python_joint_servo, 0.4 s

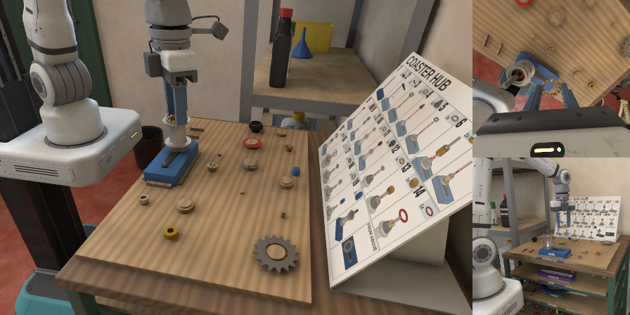R joints 26 5 115 0 59 116, 435 -181 1020, 1 0 -100, 61 -79 1, 39. Torso joints 431. Camera 618 -668 1241, -11 84 -52, 99 16 4
arm.servo_j([0.450, 0.094, 2.002, -0.002, 1.038, 2.031])
arm.gripper.move(0.039)
torso.move(0.431)

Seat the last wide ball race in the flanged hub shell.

arm.servo_j([0.324, -0.057, 2.049, 0.002, 1.148, 2.155])
arm.gripper.move(0.033)
